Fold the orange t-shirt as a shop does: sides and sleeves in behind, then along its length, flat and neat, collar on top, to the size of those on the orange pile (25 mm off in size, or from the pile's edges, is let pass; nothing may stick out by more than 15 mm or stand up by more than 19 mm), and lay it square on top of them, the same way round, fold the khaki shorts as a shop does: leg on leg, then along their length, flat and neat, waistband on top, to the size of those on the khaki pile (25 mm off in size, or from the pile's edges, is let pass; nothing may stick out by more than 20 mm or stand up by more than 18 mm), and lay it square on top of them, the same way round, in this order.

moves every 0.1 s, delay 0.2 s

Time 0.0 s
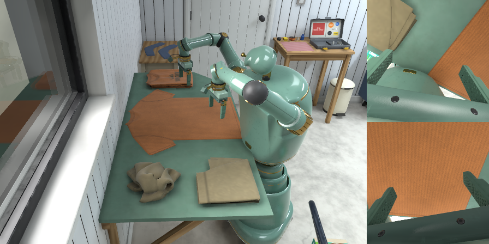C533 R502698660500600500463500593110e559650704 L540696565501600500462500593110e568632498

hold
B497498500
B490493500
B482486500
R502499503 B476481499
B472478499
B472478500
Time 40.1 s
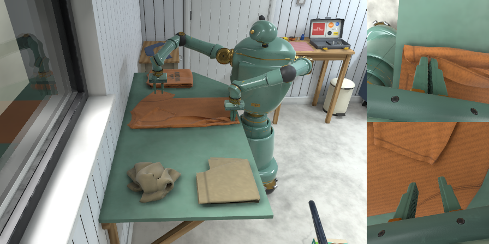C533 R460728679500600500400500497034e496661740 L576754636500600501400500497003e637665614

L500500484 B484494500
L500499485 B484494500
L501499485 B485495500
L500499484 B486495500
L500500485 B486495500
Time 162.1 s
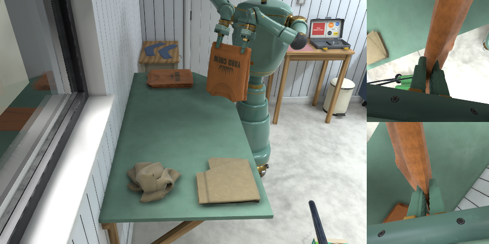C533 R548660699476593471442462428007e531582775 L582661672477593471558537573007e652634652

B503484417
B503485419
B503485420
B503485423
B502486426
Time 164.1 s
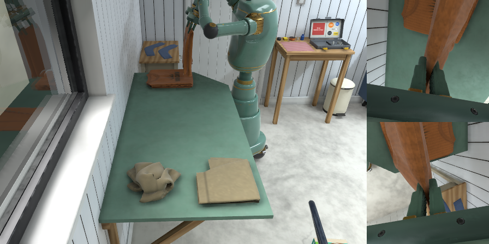C533 R508660806462593498408462495007e552582870 L510661763463593498593537505007e541634698

hold
hold
hold
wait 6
R495499500500500502500 L495499500500500502500
R488499501500500504500 L488499501500500505500
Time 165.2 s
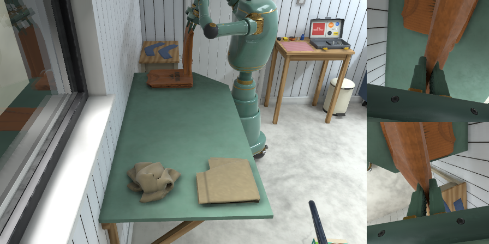C533 R508660806462593498408462495007e552582870 L510661763463593498593537505007e541634698

R484499501499501505500 L483499501500501506500
R482499501499501506500 L481499501499501505500
R480498501500500506500 L480498501499500505500e498504505
R478498501500500506500 L479498501500500506500e499505504
R477498501499501506500 L477498501500501506500
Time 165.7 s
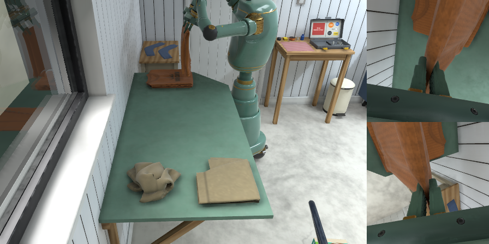C533 R500660807455589498411455495007e551584870 L502660763456590497590544504007e541638699

R476498501499501506500 L475499501500501506500
R475498501499500506500 L474499501500501507500
R474498500500500506500 L474498501500500507500
R474498500500500506500 L475498501500500506500
R475499500499501506500 L475498500500501506500
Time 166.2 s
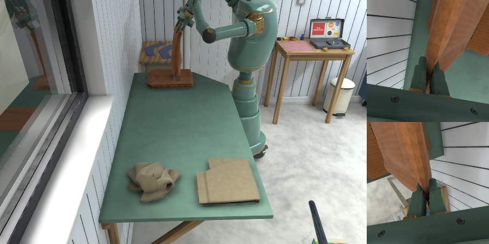C533 R486659807447585498416447496007e547587869 L488660764447585498585553504007e540643703

R476498499499501506500 L475498500500501507500e499514511
R476498499500500506500 L475498500500500507500e499513511
R475498499500500506500 L475498500500500506500e499509510
R475498499499500506500 L474498499500500506500e499509511
R474499499499500506500 L473498499500500507500e500508510
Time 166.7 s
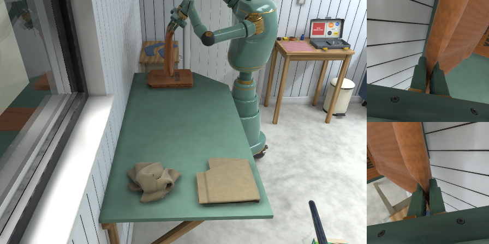C533 R474659807439580498421439496007e543592866 L476660764440580497580560503007e539650709

R472500499499500506500 L472499499500500507500
R471500499499500507500 L471499499500500507500
R471500498500500507500 L471500499500500507500
R472501498500500506500 L472500500500501507500
R474501498499500506500 L473501499500501507500
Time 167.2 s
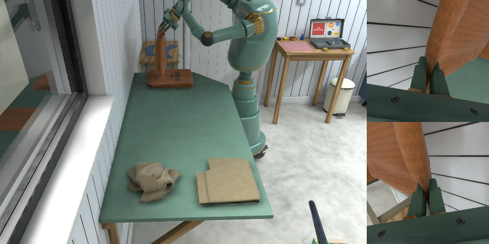C533 R459659806432573497427432497007e539598863 L460660763432573497573568503007e538652714

R476502499499500506500e492518496 L476501500500500507500
R478502499500500507500e492519496 L479501500500500506500
R482503499500500507500e495513495 L482502500500500506500
R487504499499500506500 L485503500500500507500
R490507499499500505500 L490507500500500506500
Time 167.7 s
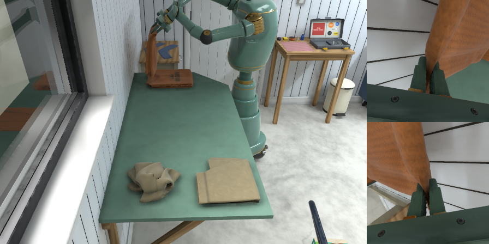C533 R443661806424565497435424497007e534607858 L445662762424565496565576502007e537650718

R493512499500500504500 L493512500500500504500
R495515500500500503500 L494515500500500503500
R496514500500500502500 L496514500
R498508500 L499508500500501502500
hold
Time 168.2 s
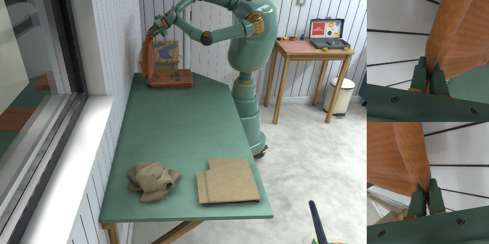C533 R438667805420560497440420498007e532613856 L440668762420560496560580502007e537653719

R502499500500500501500
hold
hold
hold
L501499500
hold
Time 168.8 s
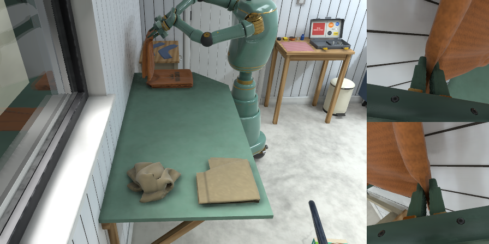C533 R438669805419559497441419498007e531614856 L440670762419559497559581502007e538654719

R501498501 L501499501
hold
hold
hold
hold
hold
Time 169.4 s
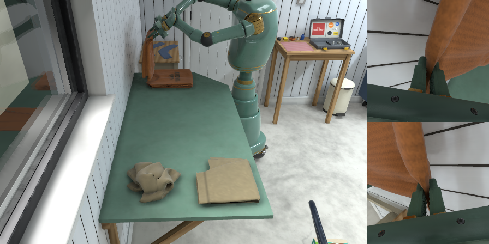C533 R438668806419559497441419498007e532614856 L440670762419559497559581502007e538654719

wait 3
L500499500500499501500
hold
R500502500 L500502500500500500500
R498509499499499500500 L499508500500500499500
R497515499499499499500 L497514500500500498500
R497517500500500499500 L497517500501500498500
